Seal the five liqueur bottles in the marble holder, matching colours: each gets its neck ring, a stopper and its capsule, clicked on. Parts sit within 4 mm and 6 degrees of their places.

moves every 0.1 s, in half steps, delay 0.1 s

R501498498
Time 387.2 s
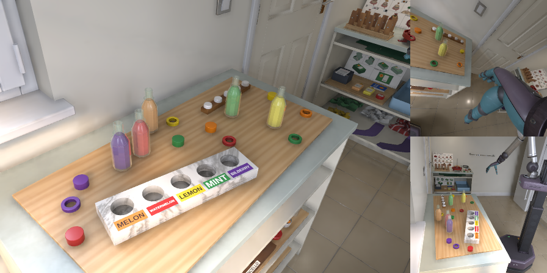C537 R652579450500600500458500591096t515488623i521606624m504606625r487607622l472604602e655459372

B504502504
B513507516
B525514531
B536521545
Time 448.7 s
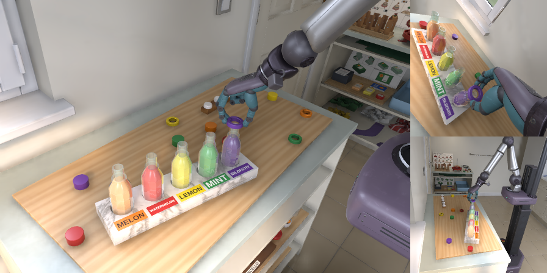C537 R528615424500600500406500534036t515520624i524572625m506571625r490543556l478542551e595489394

R502512499
R502512499
R502514499
R503514501
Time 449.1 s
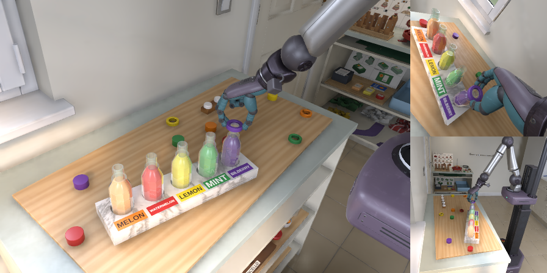C537 R528618424500600500406500534036t515520624i524572625m506571625r490543556l478542551e591490394

R504514500
R503512498
R503512498
R502512499
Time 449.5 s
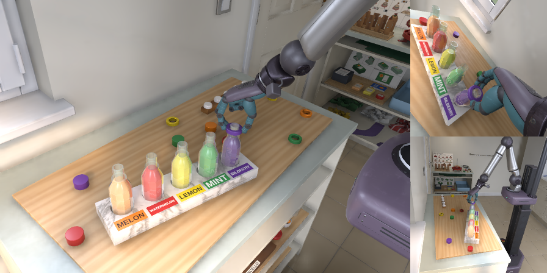C537 R528620424500600500406500534036t515520624i524572625m506571625r490543556l478542551e588491394

R503514501
R503510501
hold
hold
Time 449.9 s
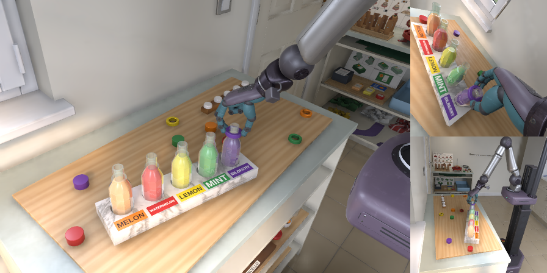C537 R528622424500600500406500534036t515520624i524572625m506571625r490543556l478542551e586492394

Rt502517496m500492497
Rt501508499i499496499m500496499
R502496499t500499500i500501500m500501500
R502494499t500498500i500502500m500502500
R502488499t500496500i500504500m500504500
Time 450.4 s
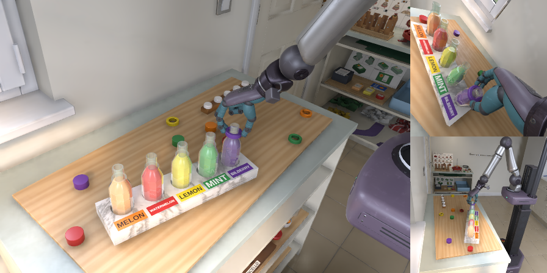C537 R528622424500600500406500534040t515518624i524573625m506572625r490543556l478542551e586492394

R503472501t500489500i500512500m500513500r500498502l500499502
R506454503499502503500t500488500i500512500m500513500r500499503l501498503
R521450513501510502500t500493500i500508500m500509500r500498507l501498505
R541460527500518500500r500500505l500499503
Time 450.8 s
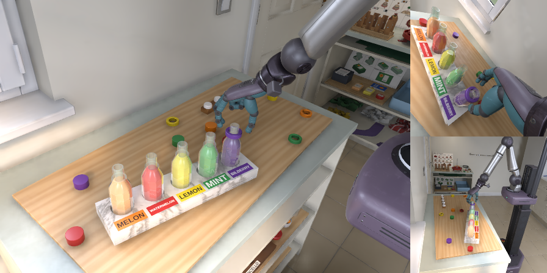C537 R529616425500600500407500536063t515507624i524585625m507585625r490542559l479540554e594489393

R561486543500530500500r500500502
R579510554500538500500r500500502l500500502
R590528562500542500500r500500502
R594536564500544500500
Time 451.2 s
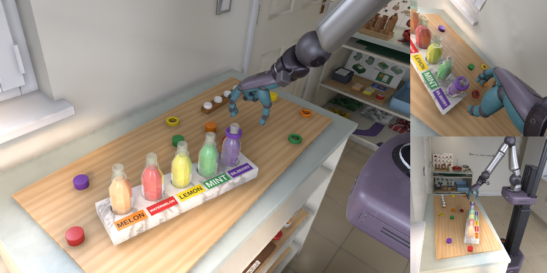C537 R541616433500600500415500553063t515508624i524586625m507586625r490541563l478539557e595488390

R597544567500546500500r500500502l500500502
R599548566502546499500
R599550566502546499500r500499501
R597550567502546499500r500499501l501500501
